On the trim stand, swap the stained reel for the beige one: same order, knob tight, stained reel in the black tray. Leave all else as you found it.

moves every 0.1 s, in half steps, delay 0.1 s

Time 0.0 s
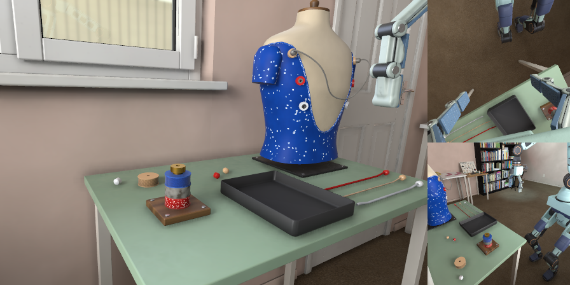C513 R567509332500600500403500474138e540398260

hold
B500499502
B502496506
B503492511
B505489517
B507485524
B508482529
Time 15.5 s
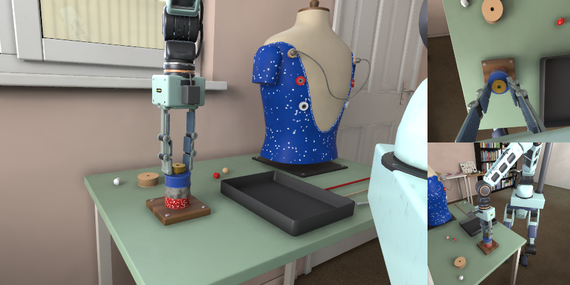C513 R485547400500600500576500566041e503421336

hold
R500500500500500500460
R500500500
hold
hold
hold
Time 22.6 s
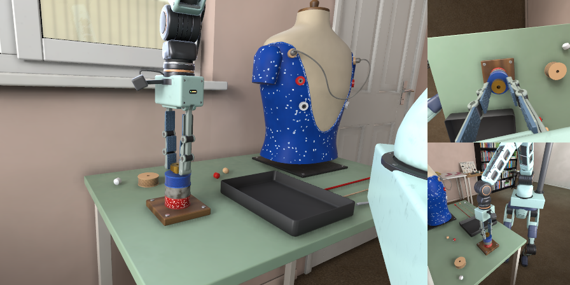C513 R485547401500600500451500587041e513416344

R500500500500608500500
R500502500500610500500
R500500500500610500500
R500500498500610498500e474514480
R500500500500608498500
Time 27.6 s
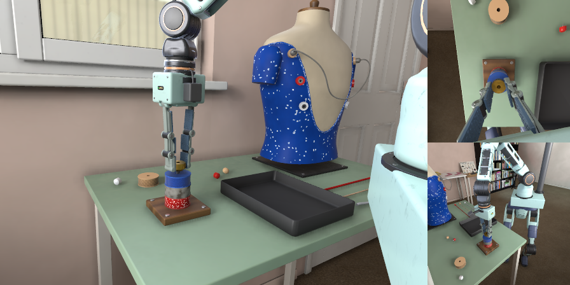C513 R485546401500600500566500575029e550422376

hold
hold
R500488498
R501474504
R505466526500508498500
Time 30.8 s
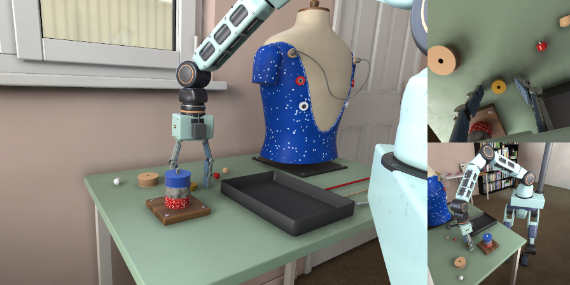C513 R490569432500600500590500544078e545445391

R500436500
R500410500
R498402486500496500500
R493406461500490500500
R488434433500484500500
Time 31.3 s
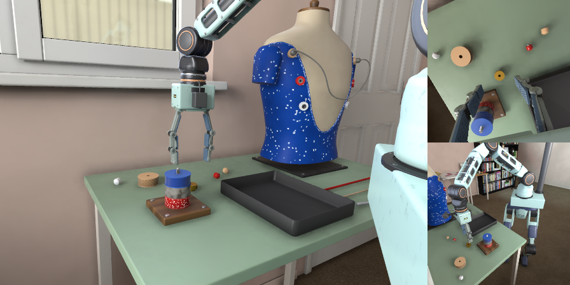C513 R490547429500600500588500547078e550431383

R486466407498478500500e510454464
R483494395498476498500e505466469
R483504391500474500500
R485520413500480500500
R494544454498488500500
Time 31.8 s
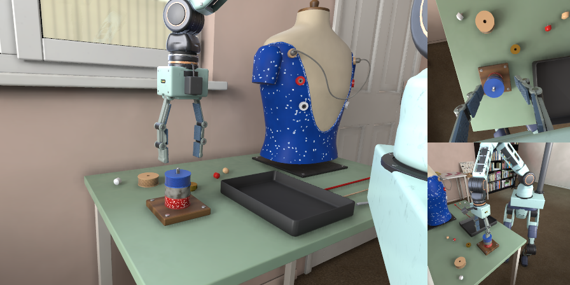C513 R485544403500600501577499564078e549421374

R497556484
R499548496
R500528498
R502512502
hold
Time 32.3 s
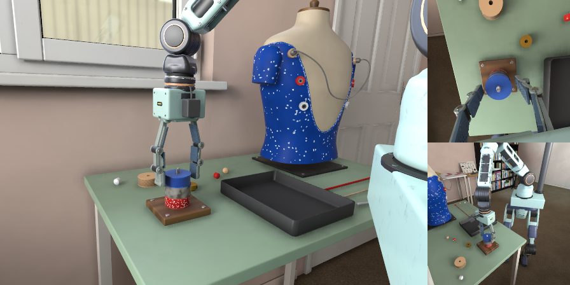C513 R485554401500600500575500566078e546425378

hold
R498500500500500500469
hold
R500500500
hold
hold
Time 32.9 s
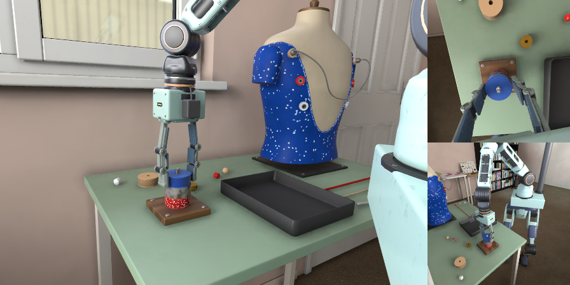C513 R485554401500600500575500566057e546425378

hold
hold
hold
R500482500
R500462500
R500446500
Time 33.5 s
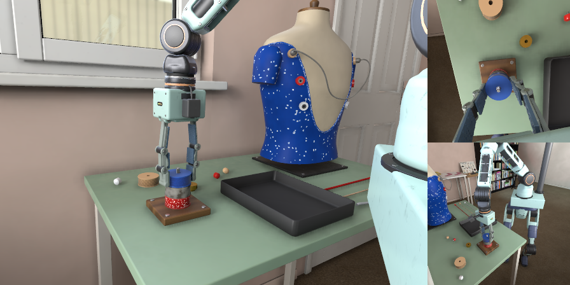C513 R485552400499600500575501566056e548423376

R502444498
R511450480
R523462455
R533480433
R541498420
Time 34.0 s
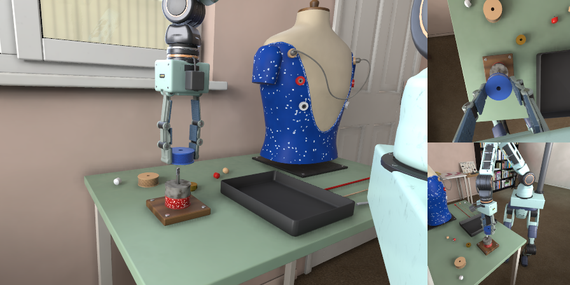C513 R488539394499600500575500566056e553413366

R542518417
R539536422500502498500
R525562447
R513584471
R506592491
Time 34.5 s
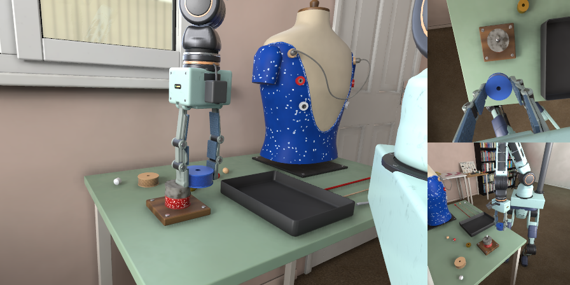C513 R498549375500600501576500565056e549412363

R504586497
R500566500
R500548500
R500532500
R500520500
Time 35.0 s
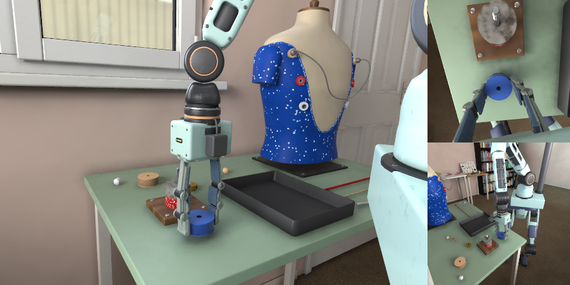C513 R498568374500600500576500565056e538421371

R500510500
hold
hold
R500500500
hold
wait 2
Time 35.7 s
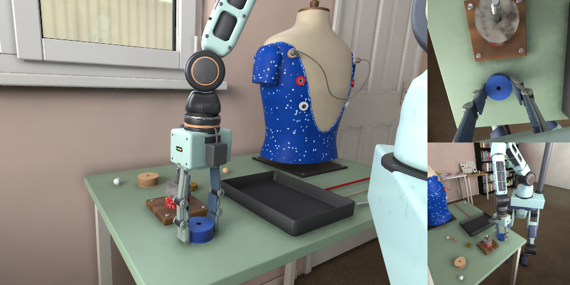C513 R498570374500600500576500565056e537421371

R500500500500500500522
hold
hold
hold
hold
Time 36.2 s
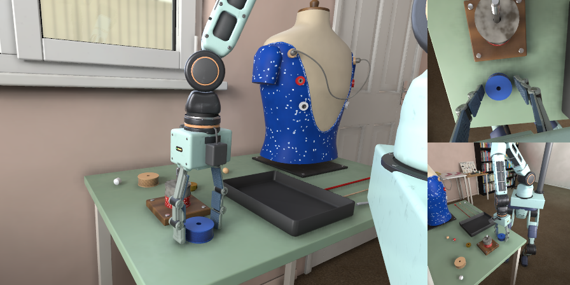C513 R498570374500600500576500565078e537421371

hold
R500494500
R500476500
R500452500
R500426500
R497410505
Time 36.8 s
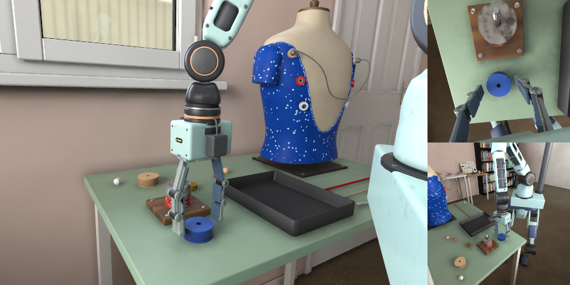C513 R498562374500600500576500565078e544416367

R493406516
R484422533
R470450560
R457476581
R455494589498498500500
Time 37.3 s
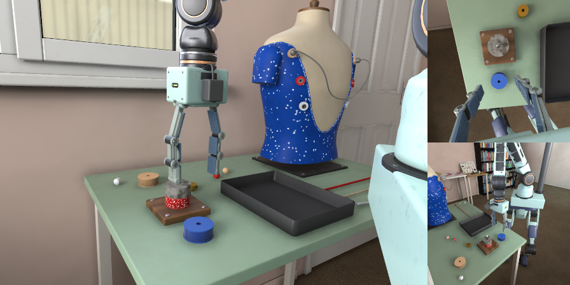C513 R493543384500600501576500565078e552413365

R457512581
R470542558
R482564536
R493566516
R499556504
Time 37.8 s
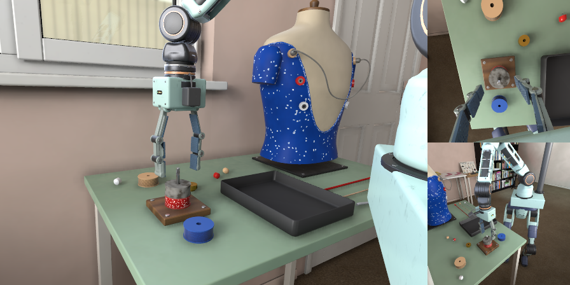C513 R485552400500600499575500566078e546425378

R502542498
R502528498
R500512500
hold
hold
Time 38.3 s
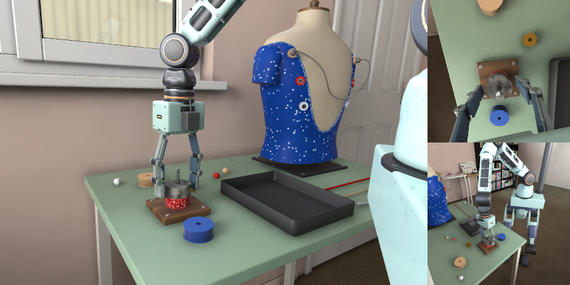C513 R485560400500600500575500566078e544428380

R500500500500500500469
hold
hold
hold
hold
hold
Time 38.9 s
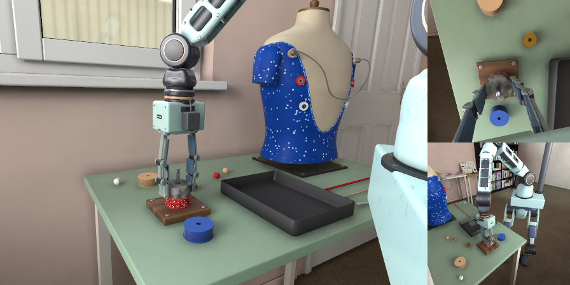C513 R485560400500600500575500566056e544428380

hold
hold
R500482500
R500462500
R500450498
R498444500
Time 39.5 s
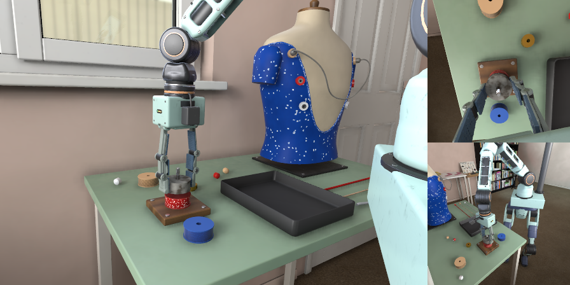C513 R485555400500600500575500566056e546425377

R500442500
R504444501500502498500
R524454512500510500500
R549470526500520500500
R575492535498528500500
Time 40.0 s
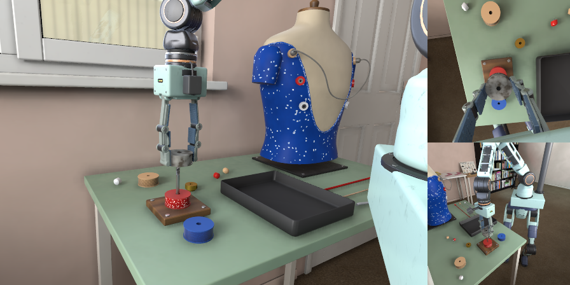C513 R489541402500600500579500562056e553417371

R589510543498534500500
R596518546500536500500
R598518548502536498500
R598518548502536498500
R597520546500536498500
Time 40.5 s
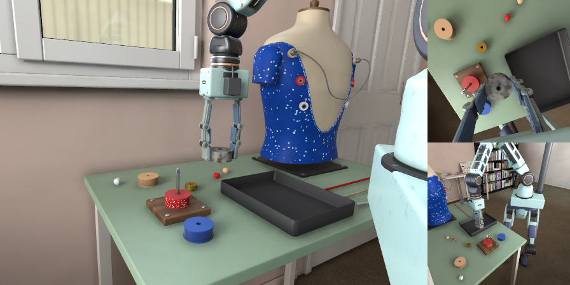C513 R514544414500600500594500533056e564416370

R591530543500534500500
R582542540500532500500
R558566528502522498500
R531584515502510498500
R511580504502504498500
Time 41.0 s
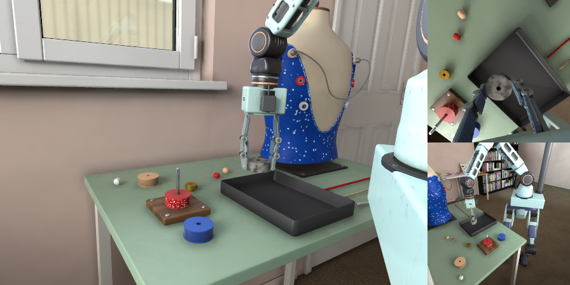C513 R534556424500600499600500507056e570424378

R502558502
R500538500
R498524500
R500510498
R500502500
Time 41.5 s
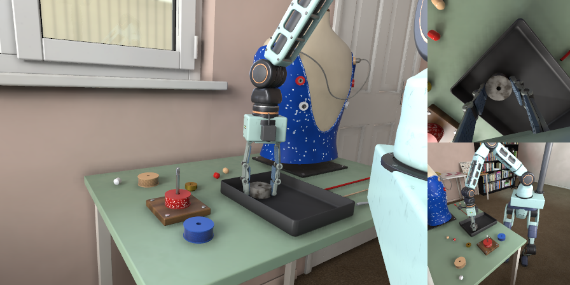C513 R535569424501600500600499506056e568429383

R500500500
hold
R500500500500500500524
hold
hold
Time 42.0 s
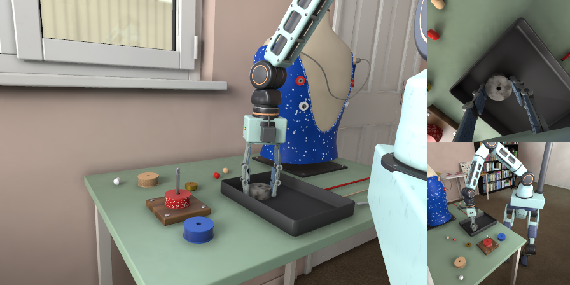C513 R535569424501600500600499506062e568429383

hold
hold
hold
R500498500
R500480500
R498456500
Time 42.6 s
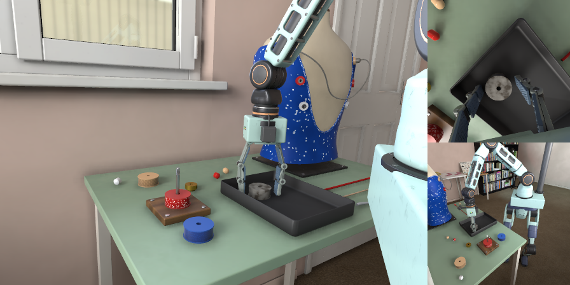C513 R535567424501600500600499506080e568428382

R492432501500502500500
R480420504500504500500
R447438511498512500500
R418470519498520500500
R401494524500522500500
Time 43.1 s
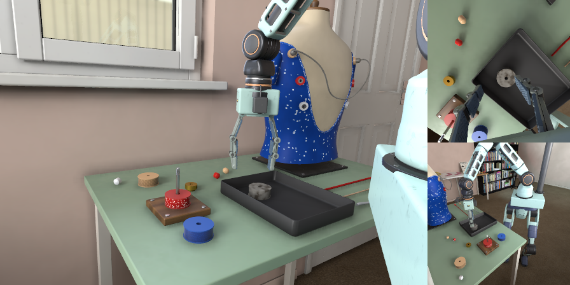C513 R524552427500600500600500497080e564422377

R398502522500522500500
R398504522500524500500
R400506522500524500500
R400506522500524502500
R400506522500524502500
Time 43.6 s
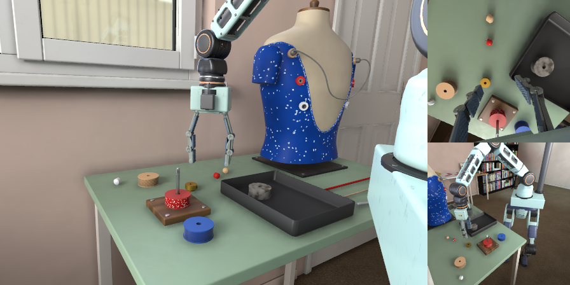C513 R497553433501600499597499475080e546431383

R398506522502524502500
R398504522502522500500
R401506524500522500500
R405510523500522502500
R420524518502518502500
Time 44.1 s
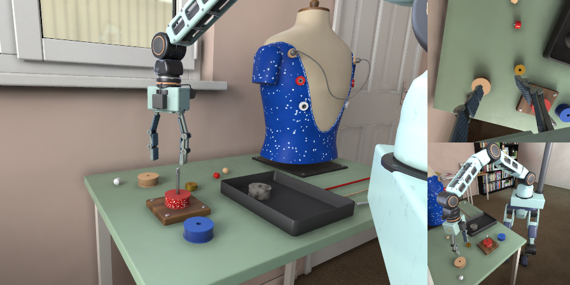C513 R469554439501600499589499454080e526447386

R440538515502514502500
R465540508502508502500
R485532505502504502500
R496516503
hold
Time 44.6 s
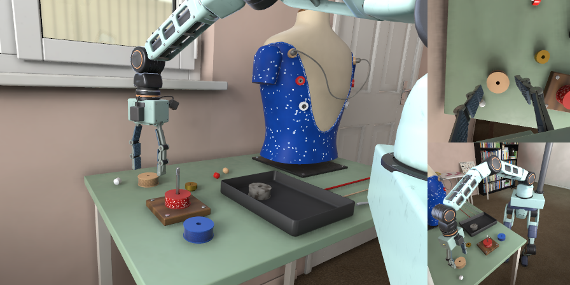C513 R460563441500600500585500447080e519458387

hold
hold
hold
R500516500
R500532500
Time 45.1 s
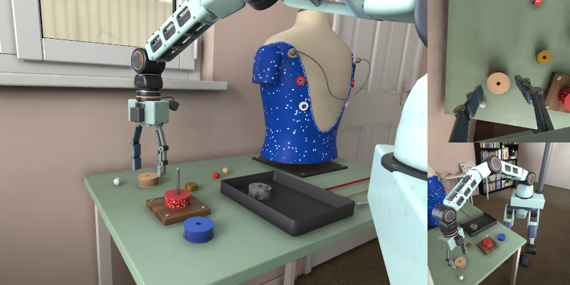C513 R460564441500600500585500447080e519458387

R500536500
R498528502
R498514500500500500500
R500506500
R500500500
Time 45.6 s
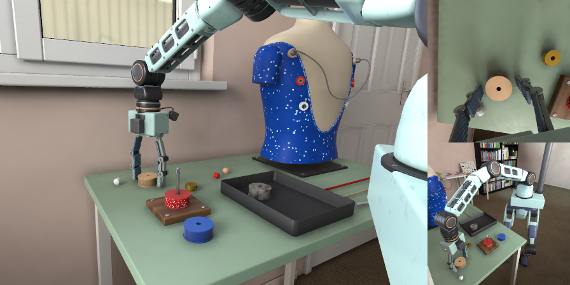C513 R460570442500600500585500447080e518462387

hold
R500500500500500500467
hold
hold
hold
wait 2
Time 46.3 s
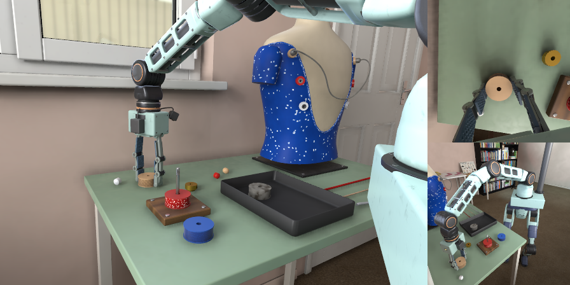C513 R460570442500600500585500447056e518462387

hold
hold
R500476500
R500450500
R500420500e515460495
R501402496500496500500
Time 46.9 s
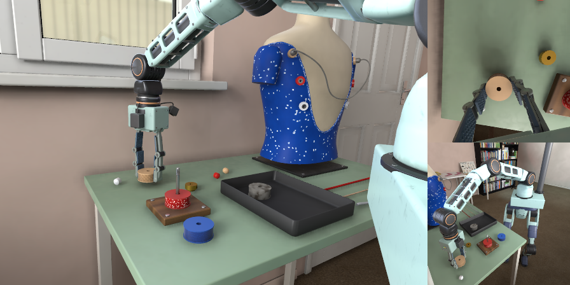C513 R460563442500600500585500447056e519456387

R511398482500484500500
R522410462498468498500
R536442441498448498500
R546472427498434500500
R551490420500428500500
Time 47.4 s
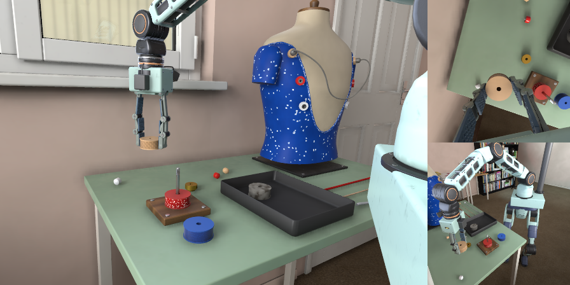C513 R466541432500600500597500476056e531435381

R551496420500428498500
R551500420498428498500
R549500420498428498500
R547500423498432500500
R542502430498438500500
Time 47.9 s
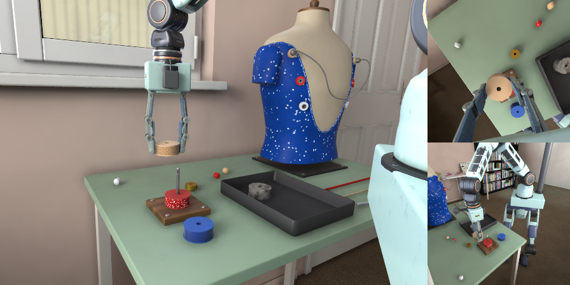C513 R479540409500600501590500543056e545421373

R528514454498458500500
R514524477498478498500
R505518491
hold
hold
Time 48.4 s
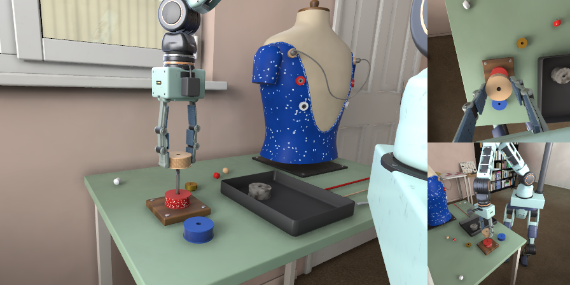C513 R485544400500600499575500566056e548420373

R498504502
R498510502
R500514502
R500518502
R500524500
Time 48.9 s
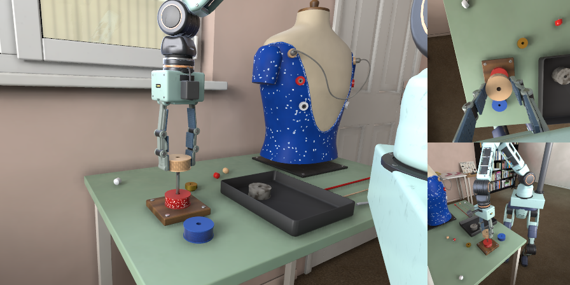C513 R485546401500600499575500566056e547421374

R500530498
R500534500
R500538500
R500536500
R500532500
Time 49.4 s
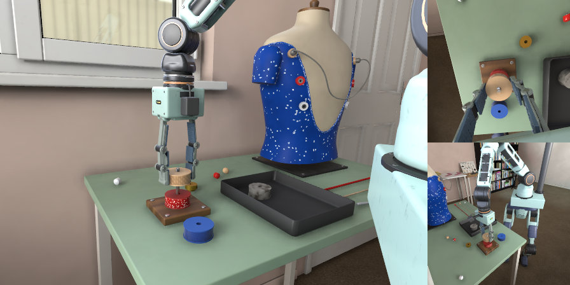C513 R485555401500600499575500566056e544426378

R500526500
R500518500
R500508500502500500500
hold
hold
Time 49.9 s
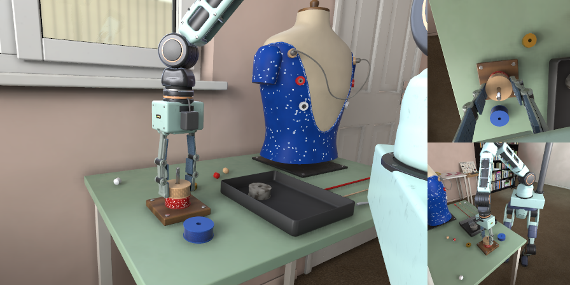C513 R485560401501600500575500566056e542428379

R500502500500500500524
hold
R500500500
hold
hold
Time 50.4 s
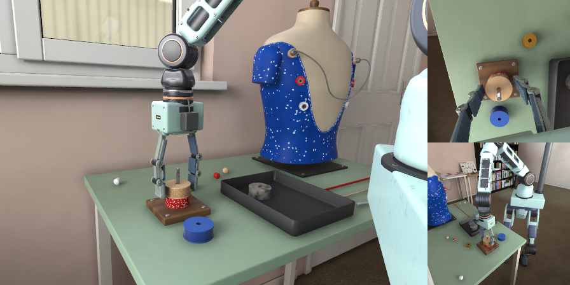C513 R485560401501600500575499566080e542428379

hold
R500496500
R500480500
R500460500
R502434498
R505418491
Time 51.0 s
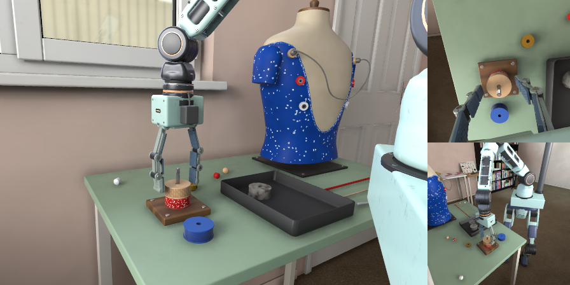C513 R485554401500600500575499566080e545423375

R518436464
R533468433
R542492417
R543508413
R539534424498502500500
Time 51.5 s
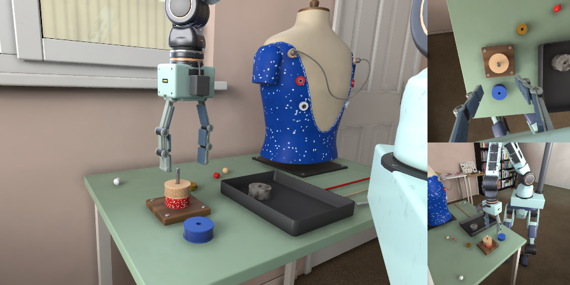C513 R492543386500600501575499566080e551411362

R532558438
R520572464
R508572486
R502556498
R500534500e481520520
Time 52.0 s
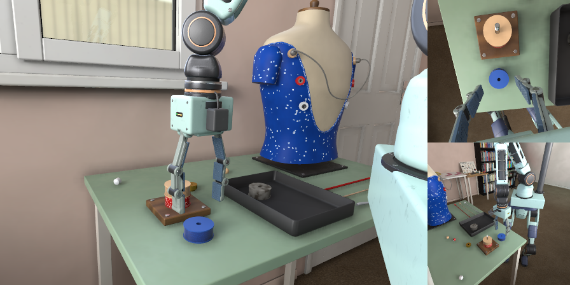C513 R498559374500600500576500565080e543415366

R500516500e492510512
Re496504503
hold
hold
R500516500
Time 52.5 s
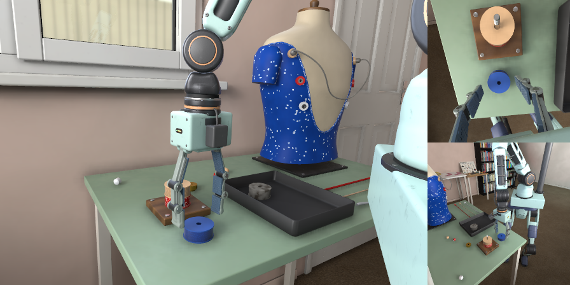C513 R498562374500600500576500565080e542417367

R500534500
R500538502
R500528502
R500516500502500500500
hold
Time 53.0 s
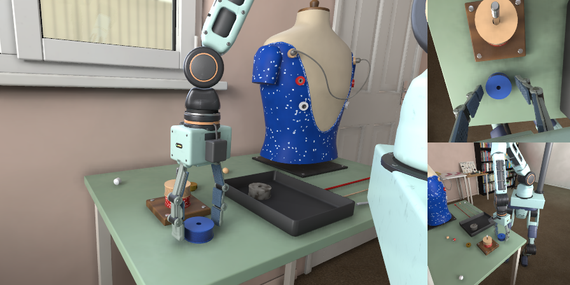C513 R498570375500600500576500565080e536421370

hold
hold
R500500500500500500467
hold
hold
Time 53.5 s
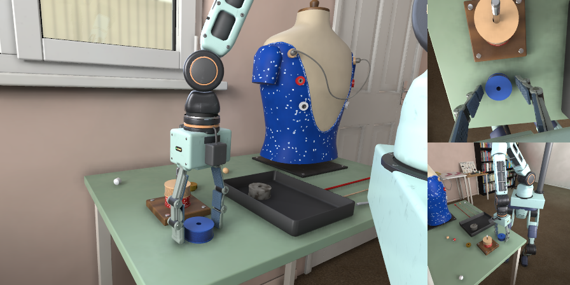C513 R498570375500600500576500565074e536421370

hold
hold
hold
hold
hold
R500476500
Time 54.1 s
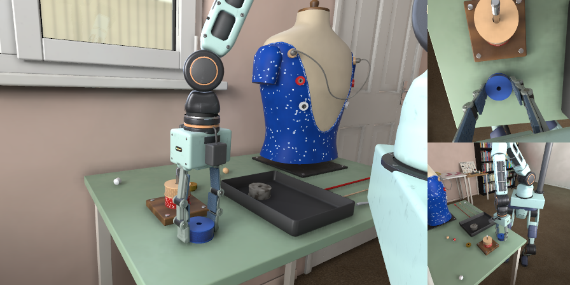C513 R498570375500600500576500565056e536421370

R500450500
R502420500
R498402502
R489398518
R479410540
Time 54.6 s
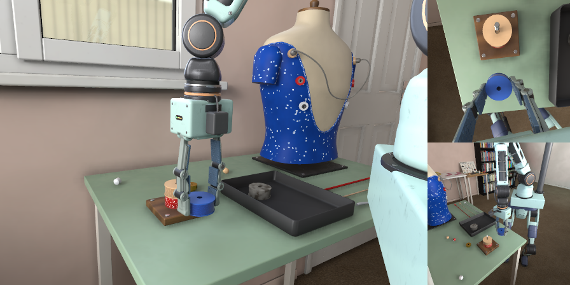C513 R498551375500600501576499565056e550410360

R466440569
R455472587498498500500
R453494592
R460502582
R473514554
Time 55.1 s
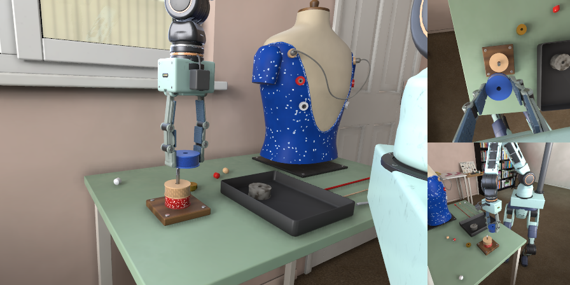C513 R488540395501600499575500566056e550417370

R486522525
R495516509
hold
hold
hold
